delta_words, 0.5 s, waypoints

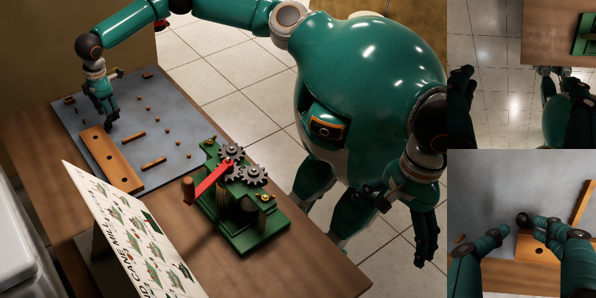R -338 866 960, 0 100 0, 72 0 -70, 32, tips 0 -25 145, 12 24 147, -12 24 147. L 298 622 415, 0 100 0, -57 0 82, 126, tips 0 75 145, 12 -74 147, -12 -74 147. Base. Camera 928, 1 73 69, 100 -2 0

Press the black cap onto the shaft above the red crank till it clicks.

R down 32 tipaway 0 open 1t500500500i500500500m500500500 L right 0
